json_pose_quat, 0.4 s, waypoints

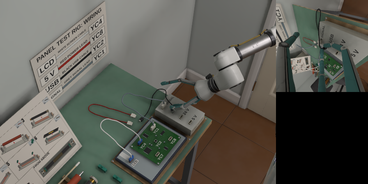R 484 -250 89, 66 22 -72, -72 48 -51, 67, tips 0 -96 200, 10 6 200, -10 5 200. Base. Camera 142 731 1437, 29 -56 -78, -89 -46 0
{"arm": {"position": [0.484, -0.250, 0.089], "rotation": [0.361, -0.503, 0.779, -0.093], "gripper": 0.067, "thumb": [0.000, -0.096, 0.200], "index": [0.010, 0.006, 0.200], "middle": [-0.010, 0.005, 0.200]}, "base": [0.000, 0.000, 0.000]}

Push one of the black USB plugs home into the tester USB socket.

{"arm": {"position": [0.487, -0.252, 0.088], "gripper": 0.065, "thumb": [0.000, -0.096, 0.199], "index": [0.008, 0.004, 0.200], "middle": [-0.009, 0.005, 0.199]}}
